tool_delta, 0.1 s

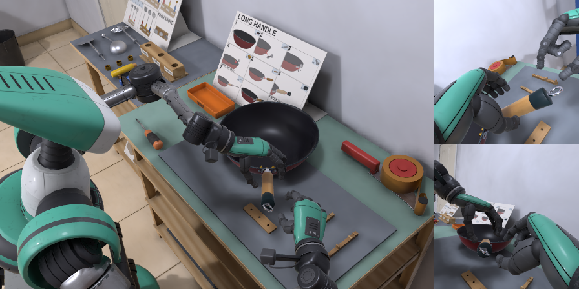R 95 771 604, -31 59 74, 38 -64 67, 18, tips 15 24 124, 15 70 126, 7 44 74, -10 40 66, -22 39 60. L 63 786 709, 31 93 -20, -95 28 -15, 52, tips 15 -14 124, 21 -80 125, 4 -80 125, -12 -81 122, -28 -83 109. Base. Camera 952, -5 68 73, 100 8 0

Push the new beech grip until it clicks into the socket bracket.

R503495505491494505501t500499500i500500500m500500500r500500500l500500500 L505505497500509509499t499500500i500499500m500500500r500500500l500501500 B500500500
